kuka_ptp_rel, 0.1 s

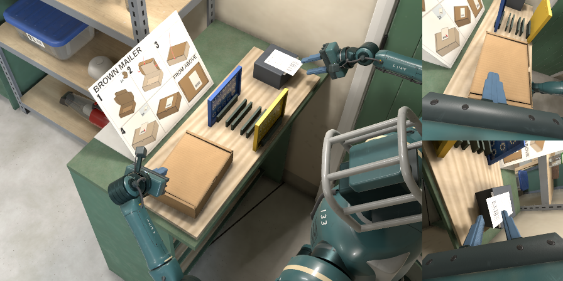R joints 66 108 -71 108 -66 30 -105, 445 -508 126, 80 17 -57, 58 -1 81, 36. L joints 66 27 -36 72 -86 89 -49, 581 107 142, 7 -77 -64, -99 -10 1, 0. Torso joints 315. Base. Camera 4 696 1393, 34 -49 -81, -82 -57 0

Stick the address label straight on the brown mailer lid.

R: PTP_REL {A1 -0.45, A2 -1.08, A3 -0.10, A4 -0.71, A5 -0.63, A6 -0.57, A7 0.26}
R: GRIP(25.6)
